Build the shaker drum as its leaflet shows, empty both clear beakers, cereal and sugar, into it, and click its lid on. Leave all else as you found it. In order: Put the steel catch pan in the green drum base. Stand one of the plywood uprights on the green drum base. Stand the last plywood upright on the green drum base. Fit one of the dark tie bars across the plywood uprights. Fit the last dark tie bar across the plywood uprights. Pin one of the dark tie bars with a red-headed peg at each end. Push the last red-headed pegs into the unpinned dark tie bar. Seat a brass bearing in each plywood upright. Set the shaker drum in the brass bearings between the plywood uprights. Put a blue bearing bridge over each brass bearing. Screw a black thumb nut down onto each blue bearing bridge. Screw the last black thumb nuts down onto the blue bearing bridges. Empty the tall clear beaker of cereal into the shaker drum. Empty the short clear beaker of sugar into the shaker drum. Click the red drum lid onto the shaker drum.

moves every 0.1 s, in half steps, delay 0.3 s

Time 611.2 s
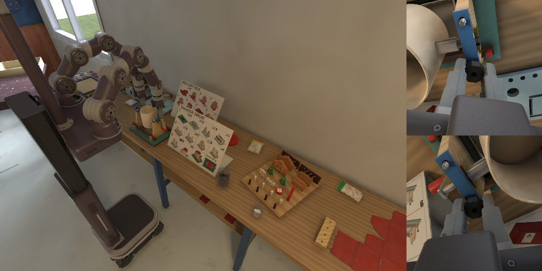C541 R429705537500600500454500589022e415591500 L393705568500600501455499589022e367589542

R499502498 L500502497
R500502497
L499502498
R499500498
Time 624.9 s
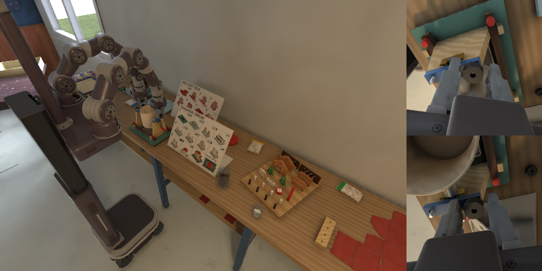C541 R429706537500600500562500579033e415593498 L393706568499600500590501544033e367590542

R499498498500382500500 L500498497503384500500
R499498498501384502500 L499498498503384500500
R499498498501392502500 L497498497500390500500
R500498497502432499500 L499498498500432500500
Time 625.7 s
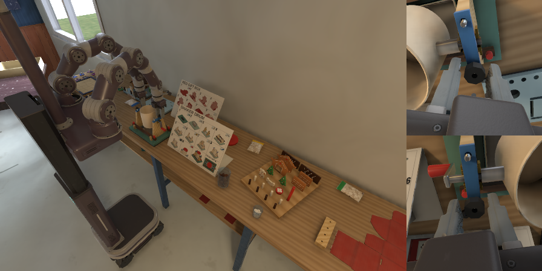C541 R429706537500600500418500557033e414592498 L393706568499600500451500587033e367590542

R500498497500550500483 L500498497500548500483
R500498497500600500500e502502499 L500498497500598500500e507498505
R500498497500616500500 L500498497500616500500
R500498497500618500500 L499498498500618500500
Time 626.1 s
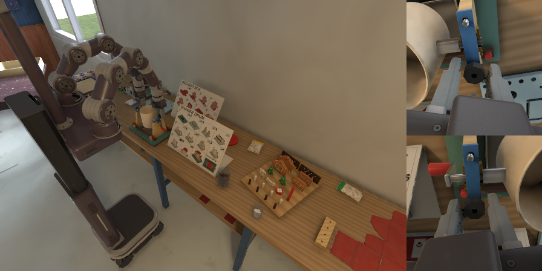C541 R429706537500600500421500561033e415593498 L393706568499600500455500589033e367590542

R499498498500618500493 L499498498499616498500
R499498498500612500504 L499498498499612498493
R499498498500584500500 L500498497500586500504
R499498498500554500500 L500498497500554500500
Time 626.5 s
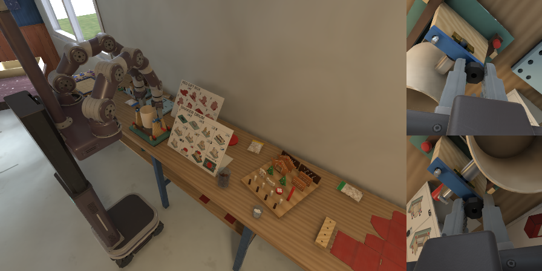C541 R429706537500600500495500600023e415593498 L393706568499600500539500592023e368589542

R499498498500542500500 L499498498500540500500
R499498498500538500500 L499498498500538500500
R500498497500538500500 L499498498500538500500
R500498497500544500500 L499498498500544500500
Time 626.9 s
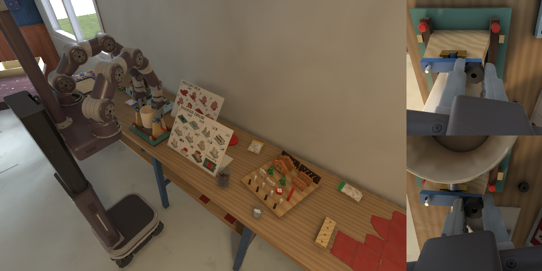C541 R429706536500600500551500586023e415593498 L393706568499600501583500556023e368589542

R499498498500572500500 L499498498498572501500
R499498498500600500500 L500498497498600501500
R499498498500612500500 L499498498499612498500
R499498498500616500500 L499498498499616498500
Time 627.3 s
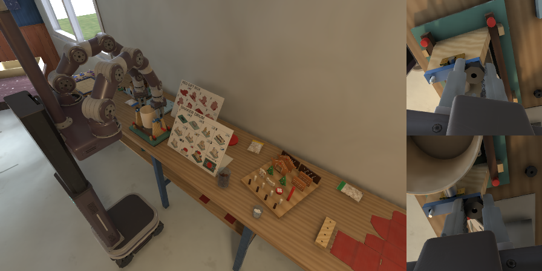C541 R429706536500600500577500564023e415593498 L393706568499600501597500524023e368589542

R499498498500616500500 L499498498500616500500
R500498497498616501500 L500498497500616500500
R500498497498616501500 L502498499498616501500
R499498498500618500500 L502498499498618501500
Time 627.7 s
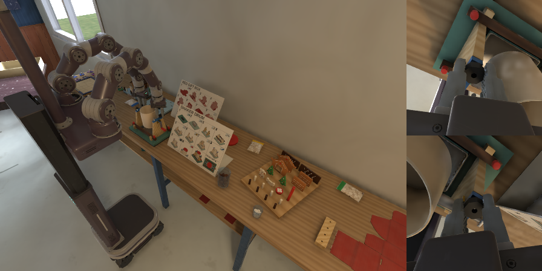C541 R429706536500600501599500484023e414593498 L393707568500600500582501443022e367589542

R499498498500616500500 L499498498497616500500
R500498500500616500500 L499500498499616498500
R502498499500616500500 L500500497499614498500
R500498497500610500500 L500498497498610501500
